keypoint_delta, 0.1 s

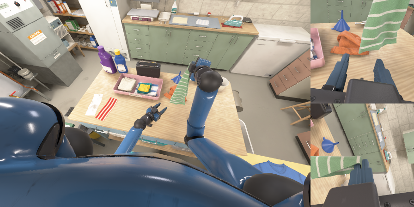R 206 355 464, 6 38 92, 24 -90 36, 2. L 51 662 382, 64 27 72, 75 0 -66, 49. Base. Camera 851, 0 85 53, 100 0 0

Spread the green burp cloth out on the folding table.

R500500500501496502499504498 L500500500500500500500500500 B500500500
